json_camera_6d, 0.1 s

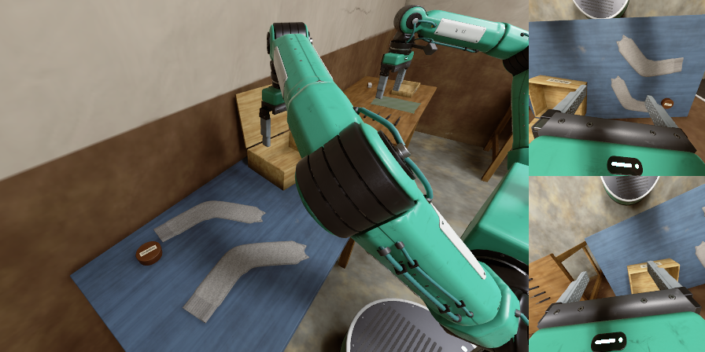R 430 -296 840, 1 80 60, -76 40 -52, 110. L 51 -110 625, 1 80 60, -76 40 -52, 110. Base. Camera 1473, -1 -80 -61
{"right": {"position": [0.430, -0.296, 0.840], "rotation": [0.653, 0.451, -0.609, -0.757, 0.401, -0.515], "gripper": 0.110}, "left": {"position": [0.051, -0.110, 0.625], "rotation": [0.653, 0.450, -0.608, -0.757, 0.402, -0.516], "gripper": 0.110}, "base": [0.000, 0.000, 0.000]}

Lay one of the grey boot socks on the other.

{"right": {"position": [0.431, -0.296, 0.840], "rotation": [0.652, 0.452, -0.608, -0.758, 0.401, -0.515], "gripper": 0.110}, "left": {"position": [0.052, -0.110, 0.625], "rotation": [0.653, 0.452, -0.608, -0.757, 0.402, -0.515], "gripper": 0.110}, "base": [0.035, 0.042, 0.051]}
